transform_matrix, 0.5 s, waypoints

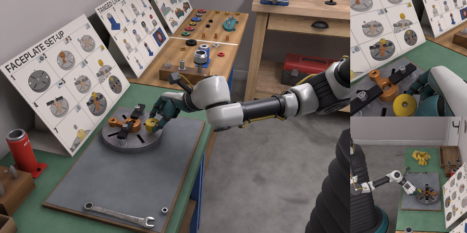R 438 -478 72, 62 5 -78, 7 -100 -1, 22, tips 16 21 124, 15 72 125, 7 45 63, -10 43 56, -22 42 50. Base. Camera 520 268 633, -15 -80 -58, -98 19 0
matrix: 0.780 0.072 0.622 0.438 0.050 -0.997 0.052 -0.478 0.624 -0.009 -0.781 0.072; gripper: 0.022; thumb: 0.016 0.021 0.124; index: 0.015 0.072 0.125; middle: 0.007 0.045 0.063; ring: -0.010 0.043 0.056; little: -0.022 0.042 0.050
base: 0.000 0.000 0.000

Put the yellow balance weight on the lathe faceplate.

matrix: 0.779 0.072 0.622 0.438 0.050 -0.997 0.052 -0.478 0.625 -0.009 -0.781 0.060; gripper: 0.008; thumb: 0.017 0.038 0.120; index: 0.017 0.056 0.121; ring: -0.011 0.043 0.056
